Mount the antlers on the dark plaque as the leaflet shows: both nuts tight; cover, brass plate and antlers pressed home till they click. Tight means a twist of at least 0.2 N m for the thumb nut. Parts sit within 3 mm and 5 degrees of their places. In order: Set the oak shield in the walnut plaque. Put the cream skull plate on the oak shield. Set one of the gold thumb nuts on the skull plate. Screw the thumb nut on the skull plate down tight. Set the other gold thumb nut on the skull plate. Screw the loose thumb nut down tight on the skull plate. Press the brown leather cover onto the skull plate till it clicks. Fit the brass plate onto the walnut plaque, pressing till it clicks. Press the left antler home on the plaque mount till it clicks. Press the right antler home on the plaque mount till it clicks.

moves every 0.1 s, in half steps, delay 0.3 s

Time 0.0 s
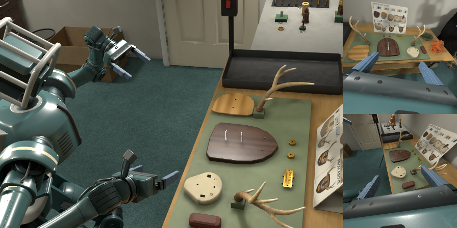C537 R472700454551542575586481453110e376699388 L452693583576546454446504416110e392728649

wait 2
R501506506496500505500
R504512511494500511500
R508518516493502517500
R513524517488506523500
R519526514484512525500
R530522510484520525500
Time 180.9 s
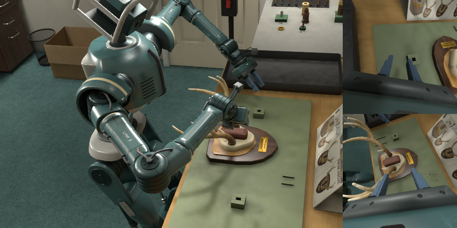C537 R533720525531575558590498456060e469686440 L571752623554571456437500423036e490677689

R492464434504534501500
R494474454503524500500
R497484470502516501500
R499492484
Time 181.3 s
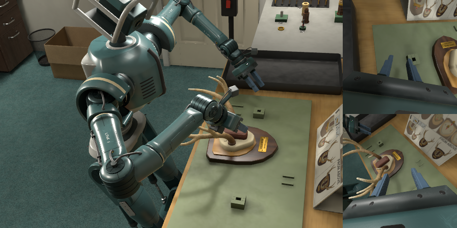C537 R531709507548573548571500429060e450680432 L571752623554571456437500423036e490677689

hold
hold
hold
hold
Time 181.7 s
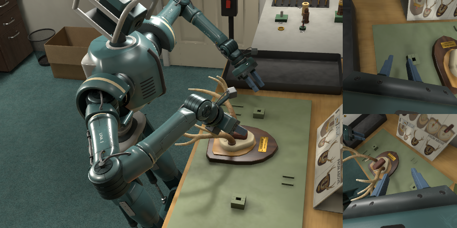C537 R530706501552573544563502423060e444679431 L571752623554571456437500423036e490677689

hold
hold
hold
hold
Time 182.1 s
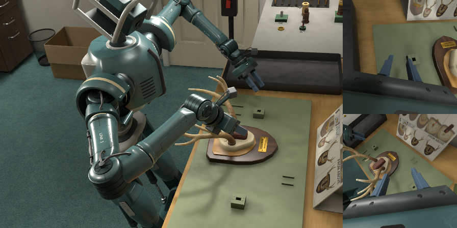C537 R530706501552573544563502423060e444679431 L571752623554571456437500423036e490677689

hold
hold
hold
hold
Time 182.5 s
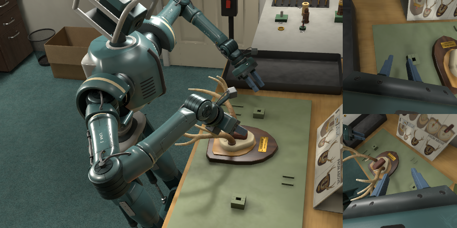C537 R530706501552573544563502423060e444679431 L571752623554571456437500423036e490677689

done
